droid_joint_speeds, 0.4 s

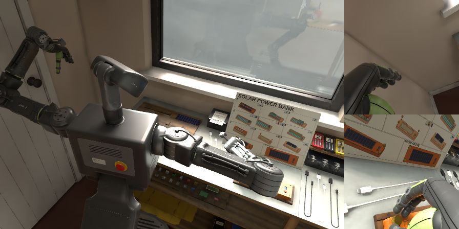R joints 83 108 -113 128 30 -62 94, 289 -511 50, 1 -2 -100, 64 -77 2, 17, tips 17 33 124, 24 63 125, 6 66 126, -10 43 56, -22 42 51. L joints 109 83 -65 101 89 -97 18, 400 446 395, 0 0 -100, -100 0 0, 96, tips 15 12 123, 21 -106 124, 4 -106 125, -13 -107 122, -28 -104 102. Torso joints 388. Base. Camera -596 -346 1006, 77 17 -62, 24 -97 3

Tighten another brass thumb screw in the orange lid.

[-0.81, 0.18, 0.55, -0.37, 0.85, 1.55, -1.90, 0.84, 0.000, 0.000, 0.000, 0.000, 0.000, 0.000, 0.000, 0.002, 0.000, 0.000, 0.000, 0.000, -0.001, -0.003, 0.002, 0.00, 0.00, 0.00, 0.00, 0.00, 0.00, 0.00, 0.00, 0.000, 0.000, 0.000, 0.000, 0.000, 0.000, 0.000, 0.000, 0.000, 0.000, 0.000, 0.000, 0.000, 0.000, 0.000, 0.000, 0.000, 0.000, -0.002]
